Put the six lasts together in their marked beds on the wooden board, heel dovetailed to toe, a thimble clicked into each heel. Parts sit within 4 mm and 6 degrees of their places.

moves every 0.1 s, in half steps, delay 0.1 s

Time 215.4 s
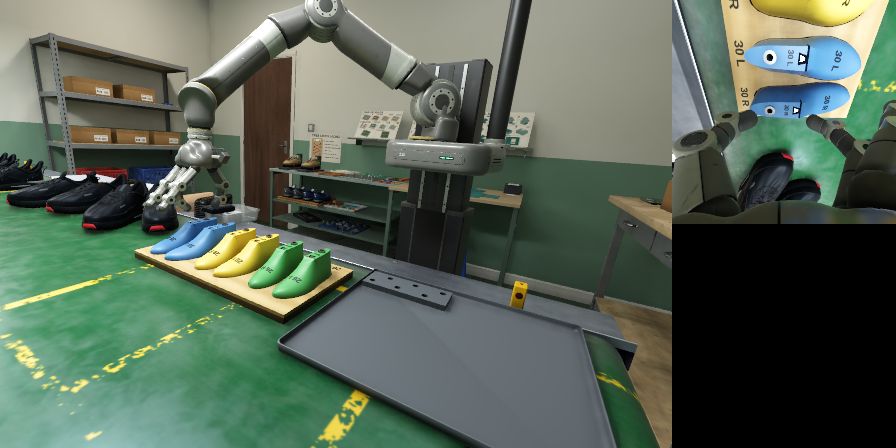C515 R413544465497600496447495415066t500451670i530625657m500540669r470623659e491415491

R569422525t500505498
R577426526t500506497
R577430524t500504498
R571434522
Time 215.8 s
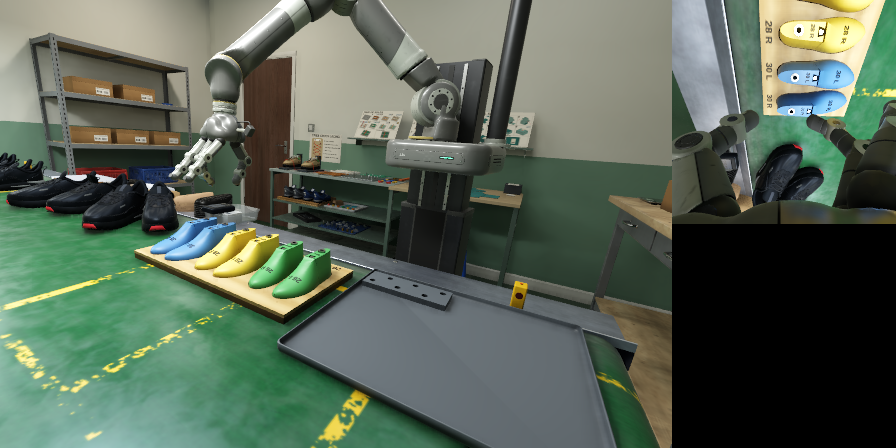C515 R429527471497600496447494415061t500456668i530625657m500540669r470623659e506397495

R555450519
R537466514500500498500
R518484507
R506496502
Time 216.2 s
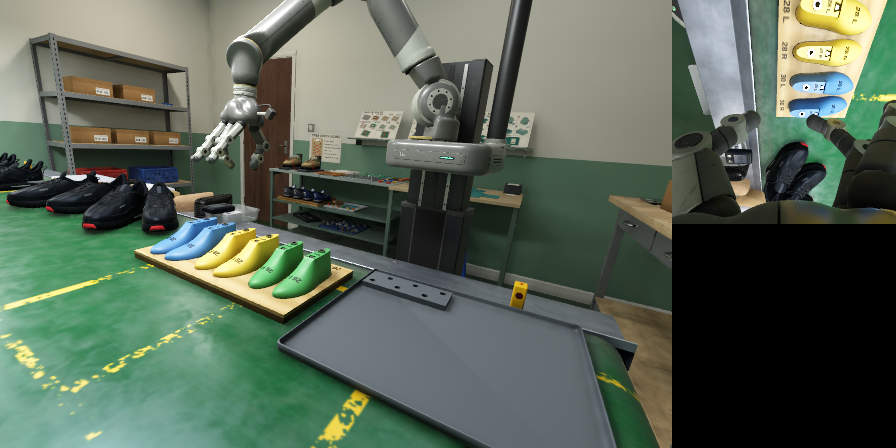C515 R438519474497600495447494415060t500457667i530625657m500540669r470623659e516390496

hold
hold
hold
hold
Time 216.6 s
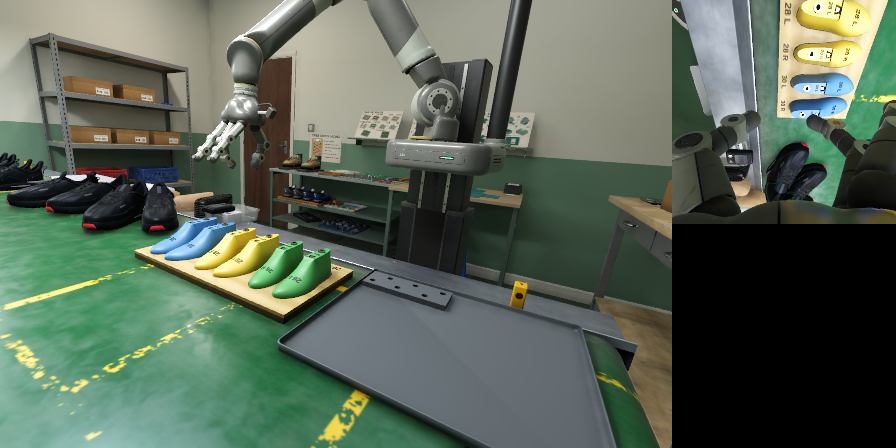C515 R438519474497600496447495415060t500457667i530625657m500540669r470623659e515390496

hold
hold
hold
hold
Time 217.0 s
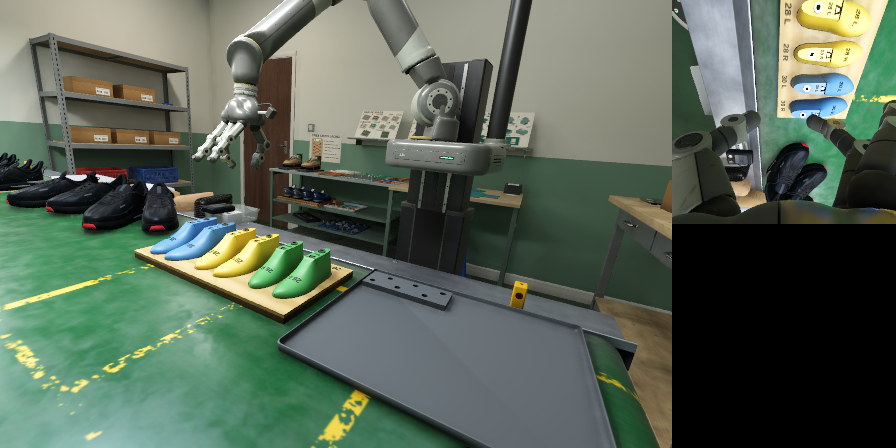C515 R438519474497600496447495415060t500457667i530625657m500540669r470623659e515390496

hold
hold
hold
hold
